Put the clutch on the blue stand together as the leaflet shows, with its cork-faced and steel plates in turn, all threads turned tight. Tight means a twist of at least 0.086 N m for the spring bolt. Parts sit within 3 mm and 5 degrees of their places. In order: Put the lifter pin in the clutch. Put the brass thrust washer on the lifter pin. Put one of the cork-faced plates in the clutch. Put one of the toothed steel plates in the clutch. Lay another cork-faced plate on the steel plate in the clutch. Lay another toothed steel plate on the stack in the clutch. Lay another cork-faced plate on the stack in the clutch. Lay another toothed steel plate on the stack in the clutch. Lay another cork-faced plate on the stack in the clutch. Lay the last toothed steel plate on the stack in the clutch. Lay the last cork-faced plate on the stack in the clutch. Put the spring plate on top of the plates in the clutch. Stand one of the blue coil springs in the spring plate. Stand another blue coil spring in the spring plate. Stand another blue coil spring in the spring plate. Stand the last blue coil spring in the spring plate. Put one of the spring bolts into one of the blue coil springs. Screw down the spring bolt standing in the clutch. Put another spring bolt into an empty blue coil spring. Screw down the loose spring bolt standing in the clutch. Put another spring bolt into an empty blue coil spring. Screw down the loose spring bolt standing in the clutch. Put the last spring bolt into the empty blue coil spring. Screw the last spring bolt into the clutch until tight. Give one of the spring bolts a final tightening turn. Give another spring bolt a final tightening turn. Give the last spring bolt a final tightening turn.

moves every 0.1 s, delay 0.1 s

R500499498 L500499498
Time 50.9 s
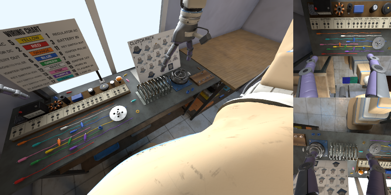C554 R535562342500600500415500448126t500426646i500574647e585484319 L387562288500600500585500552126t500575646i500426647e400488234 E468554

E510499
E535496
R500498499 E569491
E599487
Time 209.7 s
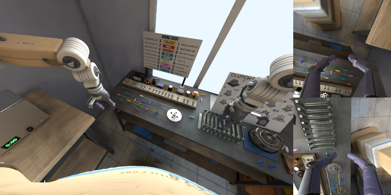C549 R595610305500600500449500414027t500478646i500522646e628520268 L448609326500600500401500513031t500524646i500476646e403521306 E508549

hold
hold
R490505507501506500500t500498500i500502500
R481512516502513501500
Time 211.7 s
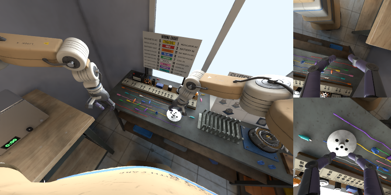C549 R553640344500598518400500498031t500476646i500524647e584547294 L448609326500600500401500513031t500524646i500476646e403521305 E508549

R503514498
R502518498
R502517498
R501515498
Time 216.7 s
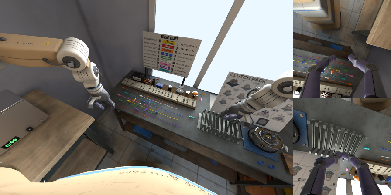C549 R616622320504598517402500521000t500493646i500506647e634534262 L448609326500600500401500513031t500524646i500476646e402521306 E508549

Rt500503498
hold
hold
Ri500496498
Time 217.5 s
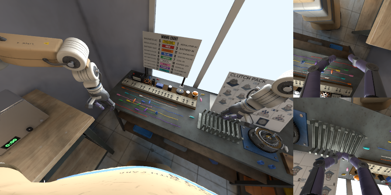C549 R616622320504598517402500521000t500492646i500506646e634534262 L448609326500600500401500513031t500524646i500476646e402521306 E508549

hold
hold
hold
hold
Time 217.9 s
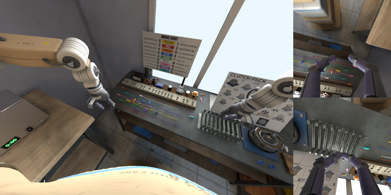C549 R616622320504598517402500521000t500492646i500506646e634534262 L448609326500600500401500513031t500524646i500476646e402521306 E508549

hold
E493501
E473503
E443506
E411509
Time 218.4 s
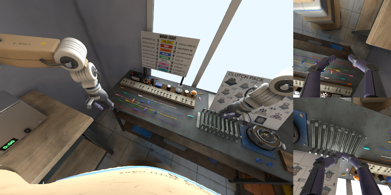C549 R611622326503598517401500515000t500492646i500506646e632534270 L443609323500600500400500507031t500524646i500476646e398520300 E505550

E382512
E360514
E346515
E341515
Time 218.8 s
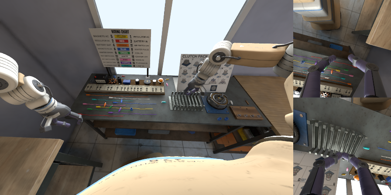C552 R552621367494598516406500466000t500492646i500506646e598533328 L406608283500600500409500458031t500524646i500476646e378520242 E476553

E347514
E361513
E385511
E416508
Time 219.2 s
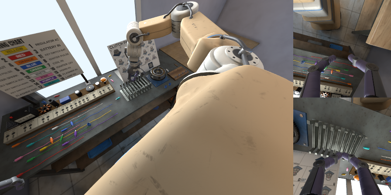C555 R461620370485598510446500416000t500492646i500506646e521532366 L395607215500600500452500412031t500524646i500476646e397518165 E439556

Rt500502499i500497499 E451505
hold
hold
Ri500497498
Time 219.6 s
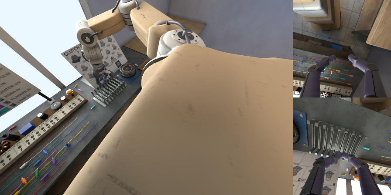C557 R431620357484598506466500406000t500492646i500506646e490531367 L401607192500600500473500404031t500524646i500476646e415518144 E426557

hold
hold
hold
R501486499 Lt500506500i500494500
R502475496i500497499 Lt500518500i500482500e500496504
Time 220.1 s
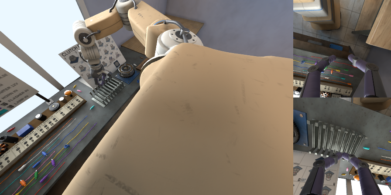C557 R431618357484598506466500406000t500492646i500506646e490531367 L402607191500600500474500403033t500525646i500475647e416518143 E426557

R508473481499500497500t500494500i500505500e493484495 Lt500528500i500471500
R513479465497500493500t500481501i500519502e485476490 Lt500536500i500464500
R516485456496500491500t500475500i500528501e479473485 Li500470499
R516489455497500490500t500479500e477480484 Lt500516499i500482499
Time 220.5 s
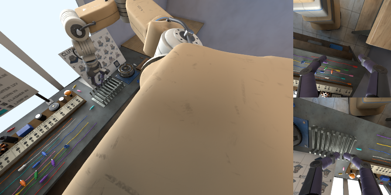C557 R435609345491600503466500406028t500476646i500520647e487521364 L401607191500600500474500403106t500562647i500439647e416517144 E426557

R514493463497500491500e480488486 Lt500507499
R510496475498500494500e486491489
R506497487t500499500 Lt500501500
R503498495i500500499
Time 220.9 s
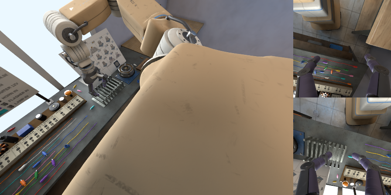C557 R439607334499600501466500406053t500465646i500534647e481517360 L402607191500600500474500404120t500569646i500432647e416517144 E426557

Rt500501500i500499500
hold
Ri500499500 E501500
E515500
E541500
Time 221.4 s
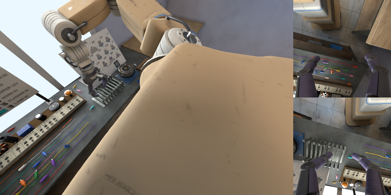C557 R441608334500600500465500406051t500466646i500533647e483517360 L401607192500600500473500404120t500569646i500432647e415517145 E426557

E575500
E607500
E631500
R501498499 E647500
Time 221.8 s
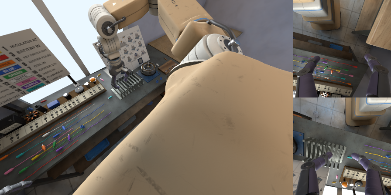C557 R484608350500600500432500427050t500466646i500533647e533517359 L393607235500600500438500422120t500569646i500432647e388517185 E449557

E649500
E640500
E620500
E590500
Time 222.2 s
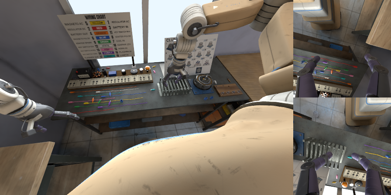C557 R554607340500600500402500479050t500466646i500533647e599517319 L414607297500600500404500471120t500569646i500432647e381517260 E484557

E553500
hold
hold
hold
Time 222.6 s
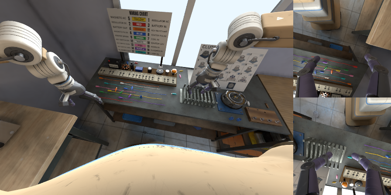C557 R573607329500600500400500497050t500466646i500533647e613517300 L427607313500600500401500489120t500569646i500432647e388517282 E494557

hold
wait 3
B499498495
B497495487
B495491478
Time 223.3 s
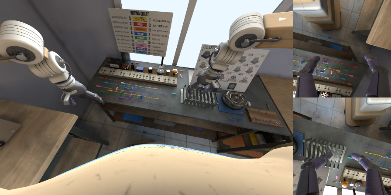C557 R573607329500600500400500497050t500466646i500533647e614517300 L427607313500600500401500489120t500569646i500432647e388517282 E494557

B493488469
B492485460
B490481451
B488479444
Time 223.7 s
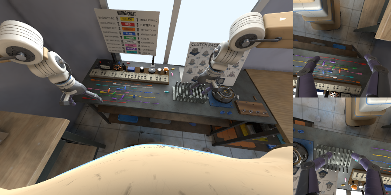C557 R573607329500600500400500497050t500466646i500533647e617517297 L427607313500600500401500489120t500569646i500432647e391517284 E494557

B486476438
B484473431
B483472427
B482471423
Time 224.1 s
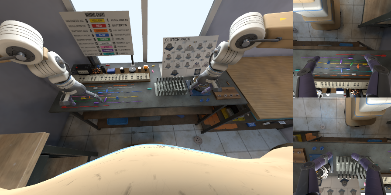C557 R573607329500600500400500497050t500466646i500533647e617517296 L427607312500600500401500489120t500569646i500432647e391517284 E494557

B482470420
B482469418
B481469417
B481469418
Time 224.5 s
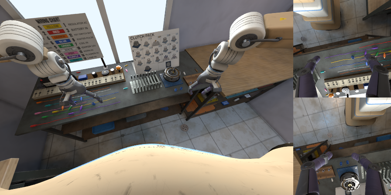C557 R573607329500600500400500497050t500466646i500533647e617517296 L427607313500600500401500489120t500569646i500432647e391517284 E494557

B481469418
B482470421
B483472426
B484473430
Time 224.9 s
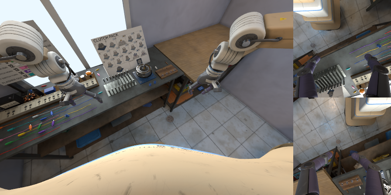C557 R573607329500600501400500497050t500466646i500533647e616517296 L427606313500600500401500489120t500569646i500432647e390517284 E494557

B485475435
B487478442
B489481451
B491483457
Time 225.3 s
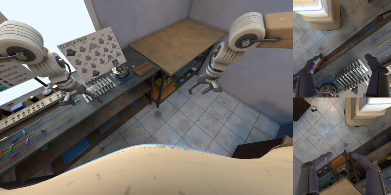C557 R573607329500600501400500497050t500466646i500533647e615517298 L427607313500600500401500489120t500569646i500432647e389517284 E494557

B493487467
B495491476
B497495486
hold
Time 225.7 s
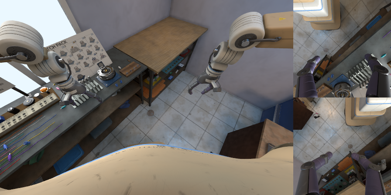C557 R573608329500600501400500497050t500466646i500533647e613517300 L427607313500600500401500489120t500569646i500432647e388517282 E494557

hold
hold
hold
L500498496t500501500i500499500
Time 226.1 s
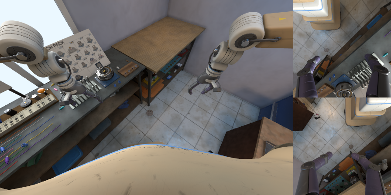C557 R573607329500600500400500497050t500466646i500533647e614517300 L427607313500600500401500489120t500569646i500432647e388517282 E494557

L498498486t500506500i500494500e496495495
L496498475e492491490
L494497464e486494485
L493497458e484498483
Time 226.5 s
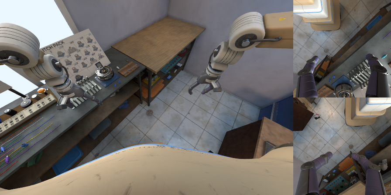C557 R573607329500600500400500497050t500466646i500533647e613517300 L426606306500600501401500489126t500574646i500426646e384514277 E494557

L493497457
L493497458
L495497465
L496498474e494495490
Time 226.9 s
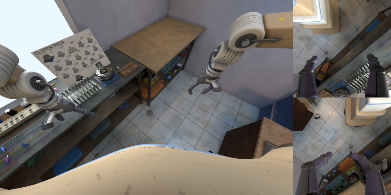C557 R573607329500600500400500497050t500466646i500533647e613517300 L423606288500600501401500489126t500575646i500426647e377514270 E494557

L498498486e499495496
hold
L500499498
L500499499499500500500
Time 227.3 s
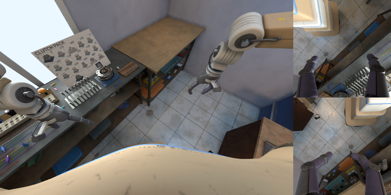C557 R573608329500600500400500497050t500466646i500533647e613517301 L422605283500600501401500489126t500575646i500426647e376513269 E494557

hold
hold
hold
hold
B501498500
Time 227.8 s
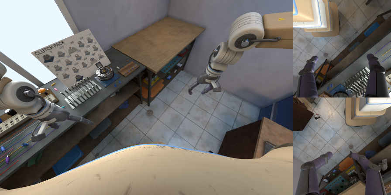C557 R573608329500600500400500497050t500466646i500533647e613517300 L422605283500600500401500489126t500575646i500426647e376513269 E494557

B503495501
B507489503
B511483506
B514478508
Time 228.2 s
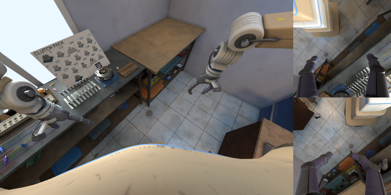C557 R573607330500600501400500497050t500466646i500533647e614517301 L423605284500600500401500489126t500575646i500426647e377513269 E494557

B518473509
B522467511
B525462513
B528457514
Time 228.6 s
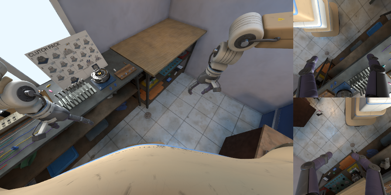C557 R573607330500600501400500497050t500466646i500533647e614517301 L422605284500600500401500489126t500575646i500426647e377513269 E494557

B530454515
B533451517
B535448518
B537444519
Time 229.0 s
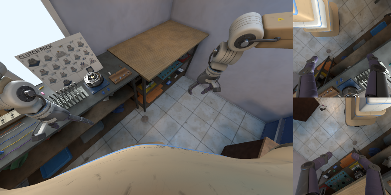C557 R573607330500600501400500497050t500466646i500533647e614517301 L422605283500600500401500489126t500575646i500426647e377513269 E494557

B538443519
B540440521
L501499499 B541438521
B541439520
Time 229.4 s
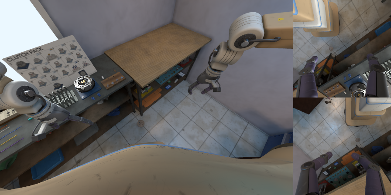C557 R573608330500600500400500497050t500466646i500533647e611517297 L422605283500600500401500489126t500575646i500426647e374513267 E494557

B541438521
B541439521
B540441520
B539442520
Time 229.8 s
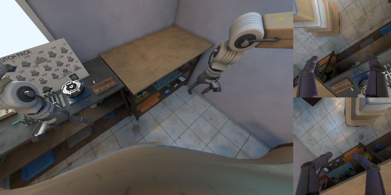C557 R573608329500600500400500497050t500466646i500533647e613517300 L422605283500600500401500489126t500575646i500426647e376513269 E494557

B537444519
B536446518
B534450517
B531453516
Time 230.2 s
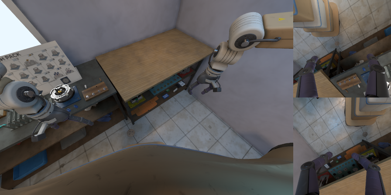C557 R573608329500600500400500497050t500466646i500533647e613517300 L422605283500600500401500489126t500575646i500426647e376513269 E494557

B528457515
B525462513
B522467511
B518472509
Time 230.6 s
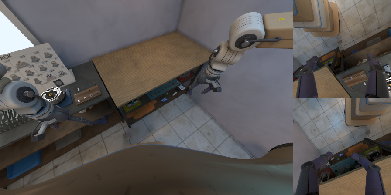C557 R573608329500600500400500497050t500466646i500533647e613517300 L422605283500600500401500489126t500575646i500426647e376513268 E494557

B515477508
B512482507
B508488504
B504494502
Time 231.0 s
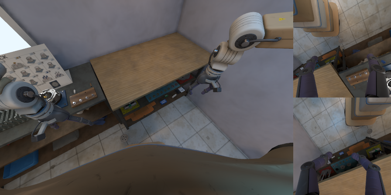C557 R573608329500600500400500497050t500466646i500533647e613517300 L422605283500600500401500489126t500575646i500426647e376513268 E494557

hold
hold
hold
hold
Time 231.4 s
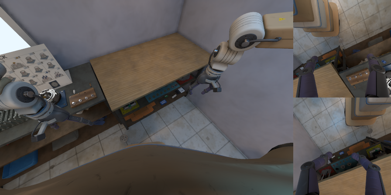C557 R573607329500600501400500497050t500466646i500533647e614517301 L422605283500600500401500489126t500575646i500426647e377513269 E494557

hold
hold
hold
hold
R500501499e499506501 L500501499e499506501
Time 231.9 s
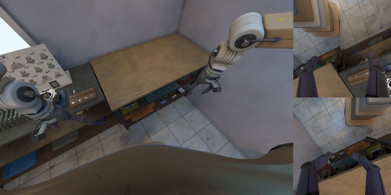C557 R573608329500600500400500497050t500466646i500533647e613517300 L422605283500600500401500489126t500575646i500426647e376513269 E494557

R500506499e501514502 L500506499e498514501
R501510499e501521502 L500510499e499517501
R500514499e501524502 L500514499e501515501
R500518499e500526502 L501518499e503511501
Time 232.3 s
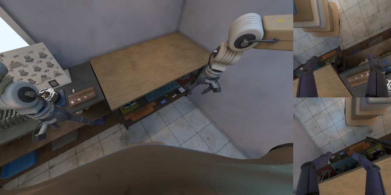C557 R573608329500600500400500497050t500466646i500533647e614521301 L422606283500600500401500489126t500575646i500426647e376515269 E494557

R500521499e500530502 L501521499e506507502
R500525499e500533502 L501525499e510502504
R501526498e500532502 L501525499e514496505
R500522499e500528502 L501522499e516494504
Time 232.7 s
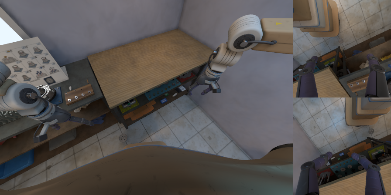C557 R573610329500600500400500497050t500466646i500533647e615525301 L423607283500600500401500489126t500575646i500426647e380507270 E494557

R500520499e500527502 L500521499e516497503
R500521498e500528502 L499521498e512505502
R500520499e499526502 L499520499499500500500e505514501
R500521499e499525502 L499522499e502520502
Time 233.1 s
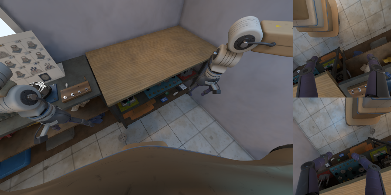C557 R573610328500600500400500497050t500466646i500533647e615527300 L422607282500600499401500489126t500575646i500426647e385499270 E494557

R500521499e499524502 L499523499e500523502
R500521499e499524502 L500523498499500500500e499525503
R500519499e499522502 L501521498e499523502
R500521498e499523502 L500523498e500524503
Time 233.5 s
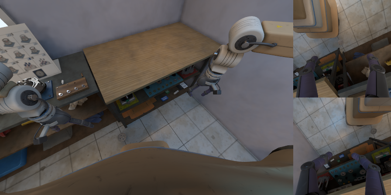C557 R573609327500600500400500497050t500466646i500533647e616527300 L422608281500600498401500489126t500575646i500426647e385500270 E494557

R500522499e499523502 L500524498499500500500e500524503
R500522499e499523503 L500524498e500525504
R500521499e499523503 L500524499499500499500e499525504
R500517499e499520502 L500520499e499521503
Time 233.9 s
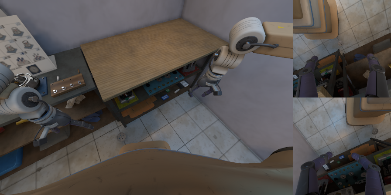C557 R573610326500600500400500497050t500466646i500533647e616527299 L423609279501600496401500489126t500575646i500426647e385500270 E494557

R500516499e499518502 L500518498499500500500e500519503
R500518499500500500500e499519503 L501519498e501521504
R500520498e499520503 L501521498499500500500e500523504
R500519499e499520503 L500522498e500523504
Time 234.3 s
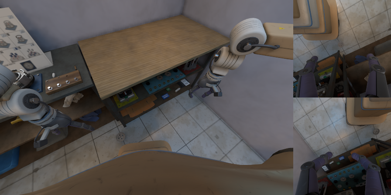C557 R574610325500600500400500497050t500466646i500533647e617527299 L423610278501600495401500489126t500575646i500426647e385501271 E494557

R500517499e499520502 L500521498499500500500e500522503
R500519499e500521503 L500522498499500500500e500524504
R500520499e499522503 L500523498498500500500e499525505
R499518499e499521503 L500522499e500524504
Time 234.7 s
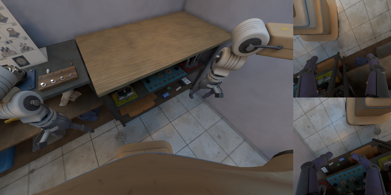C557 R574609323500600500400500497050t500466646i500533647e617527298 L423611275501600493401500489126t500575646i500426647e385502271 E494557

R499518499e500521503 L500522498499500500500e500523504
R500517499e500521503 L500520498499500500500e499522502
R500514499e500518502 L500516498499500500500e499519501
R500509499e500512502 L500511498499500500500e500513502
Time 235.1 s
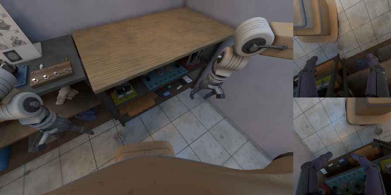C557 R574607321500600500400500497050t500466646i500533647e618525296 L423610273501600491401500489126t500575646i500426647e385502269 E494557

R500504499e499506501 L500506499e501507503
hold
hold
hold
hold
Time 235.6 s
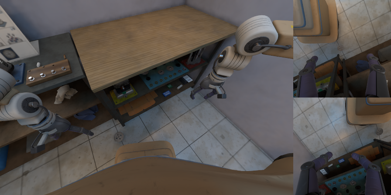C557 R574607321500600500400500497050t500466646i500533647e618525296 L423610273501600490401500489126t500575646i500426647e385502270 E494557

R500500499
R500503499e499504501 L500502499e501503501
R500507499e499509502 L500507499e501507502
R500511499e500513502 L500512499499500500500e501513503
R500515499e500517502 L501517498498500499500e500518504
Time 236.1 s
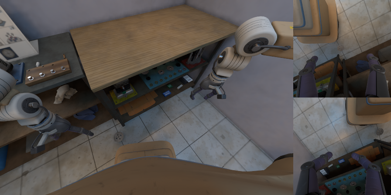C557 R574607321500600500400500497050t500466646i500533647e618525296 L423610273501600490401500489126t500575646i500426647e386502270 E494557

R500519499e500520503 L501522498498500499500e500523506
R500522499e500522503 L500526497498500500500e500528509
R500524499e500524504 L500528497498500500500e500530510
R500521499e500521503 L500524498498500500500e500526507
